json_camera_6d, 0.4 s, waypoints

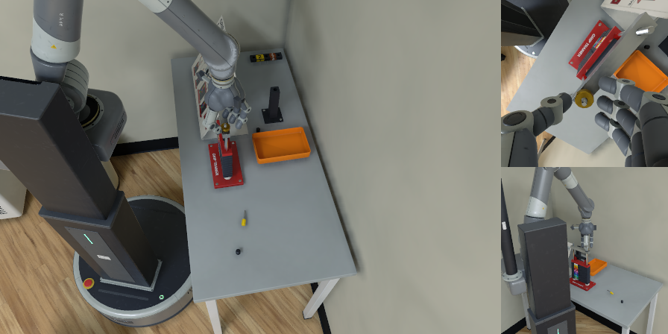R -78 -135 1181, -2 55 84, 71 -58 40, 36, tips 0 -30 176, 30 28 178, 0 29 178, -30 28 178. Base. Camera 1981, 3 -55 -84
{"arm": {"position": [-0.078, -0.135, 1.181], "rotation": [-0.707, -0.601, 0.372, 0.706, -0.584, 0.400], "gripper": 0.036, "thumb": [0.000, -0.030, 0.176], "index": [0.030, 0.028, 0.178], "middle": [0.000, 0.029, 0.178], "ring": [-0.030, 0.028, 0.178]}, "base": [0.000, 0.000, 0.000]}

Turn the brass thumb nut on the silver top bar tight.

{"arm": {"position": [-0.078, -0.133, 1.184], "rotation": [-0.992, -0.117, 0.048, 0.124, -0.831, 0.543], "gripper": 0.026, "thumb": [0.000, -0.025, 0.176], "index": [0.030, 0.024, 0.178], "middle": [0.000, 0.024, 0.178], "ring": [-0.030, 0.023, 0.178]}, "base": [0.000, 0.000, 0.000]}
